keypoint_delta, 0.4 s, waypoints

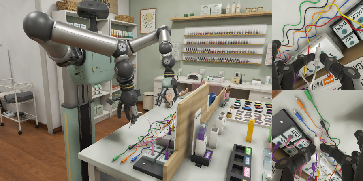R -16 314 776, 13 98 12, -53 -4 85, 5, tips 0 -12 143, 23 78 145, 0 11 146, -23 78 145. L 203 311 1044, 7 98 -18, 98 -3 21, 5, tips 0 12 144, 23 -77 145, 0 -11 146, -23 -78 145. Base. Camera 1323, 0 23 97, 100 -1 0

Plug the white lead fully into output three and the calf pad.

R573518448560466571562464560t500523488i500500500m500466478r500500500 L542505417491469415501464416t500477487i500499500m500536477r500500500 B500500500
